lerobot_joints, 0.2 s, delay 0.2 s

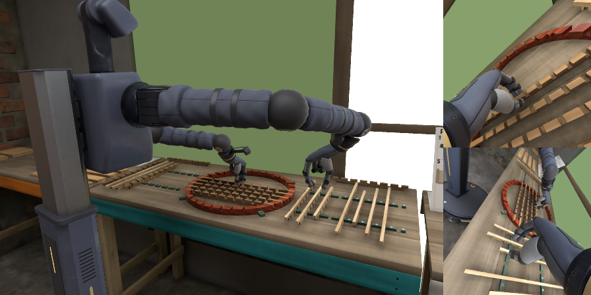R joints 87 76 -101 68 131 -84 -105, 449 -499 915, 0 0 -100, 0 100 0, 24, tips 15 27 124, 23 67 126, 6 67 126, -10 40 66, -21 39 59. L joints 61 -2 -86 72 24 -81 86, 566 -101 805, 0 0 -100, -99 -13 0, 7, tips 15 -35 124, 23 -58 124, 6 -57 125, -9 -40 59, -20 -38 54. Torso joints 691. Base. Camera -452 -877 1269, 74 63 -23, 64 -77 -4
{"right_j1.pos": 86.7, "right_j2.pos": 76.0, "right_j3.pos": -101.2, "right_j4.pos": 68.2, "right_j5.pos": 131.5, "right_j6.pos": -83.9, "right_j7.pos": -104.7, "right_grip.pos": 25, "right_thumb_x.pos": 14.7, "right_thumb_y.pos": 27.1, "right_thumb_z.pos": 124.5, "right_index_x.pos": 23.1, "right_index_y.pos": 66.6, "right_index_z.pos": 125.7, "right_middle_x.pos": 5.9, "right_middle_y.pos": 66.5, "right_middle_z.pos": 125.7, "right_ring_x.pos": -10.1, "right_ring_y.pos": 40.3, "right_ring_z.pos": 65.7, "right_little_x.pos": -21.2, "right_little_y.pos": 38.6, "right_little_z.pos": 59.3, "left_j1.pos": 61.0, "left_j2.pos": -2.2, "left_j3.pos": -85.8, "left_j4.pos": 71.7, "left_j5.pos": 23.8, "left_j6.pos": -81.4, "left_j7.pos": 85.9, "left_grip.pos": 7, "left_thumb_x.pos": 15.4, "left_thumb_y.pos": -35.1, "left_thumb_z.pos": 124.2, "left_index_x.pos": 23.5, "left_index_y.pos": -57.5, "left_index_z.pos": 124.4, "left_middle_x.pos": 6.0, "left_middle_y.pos": -56.7, "left_middle_z.pos": 125.0, "left_ring_x.pos": -9.4, "left_ring_y.pos": -40.0, "left_ring_z.pos": 59.5, "left_little_x.pos": -20.3, "left_little_y.pos": -38.2, "left_little_z.pos": 54.2, "t1.pos": 691.1, "forward.pos": 0.0, "left.pos": 0.0, "turn_left.pos": 0.0}

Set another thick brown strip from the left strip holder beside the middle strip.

{"right_j1.pos": 86.7, "right_j2.pos": 76.0, "right_j3.pos": -101.2, "right_j4.pos": 68.2, "right_j5.pos": 131.5, "right_j6.pos": -83.9, "right_j7.pos": -104.7, "right_grip.pos": 26, "right_thumb_x.pos": 14.7, "right_thumb_y.pos": 26.9, "right_thumb_z.pos": 124.9, "right_index_x.pos": 23.2, "right_index_y.pos": 66.4, "right_index_z.pos": 125.9, "right_middle_x.pos": 5.8, "right_middle_y.pos": 66.9, "right_middle_z.pos": 126.2, "right_ring_x.pos": -10.4, "right_ring_y.pos": 40.4, "right_ring_z.pos": 65.2, "right_little_x.pos": -20.5, "right_little_y.pos": 38.8, "right_little_z.pos": 58.6, "left_j1.pos": 61.0, "left_j2.pos": -2.2, "left_j3.pos": -85.7, "left_j4.pos": 71.7, "left_j5.pos": 23.9, "left_j6.pos": -81.5, "left_j7.pos": 85.8, "left_grip.pos": 13, "left_thumb_x.pos": 15.4, "left_thumb_y.pos": -31.7, "left_thumb_z.pos": 124.5, "left_index_x.pos": 23.6, "left_index_y.pos": -60.3, "left_index_z.pos": 124.4, "left_middle_x.pos": 6.3, "left_middle_y.pos": -60.0, "left_middle_z.pos": 125.1, "left_ring_x.pos": -9.6, "left_ring_y.pos": -40.2, "left_ring_z.pos": 59.2, "left_little_x.pos": -19.7, "left_little_y.pos": -38.1, "left_little_z.pos": 54.2, "t1.pos": 691.0, "forward.pos": 0.0, "left.pos": 0.0, "turn_left.pos": 0.0}
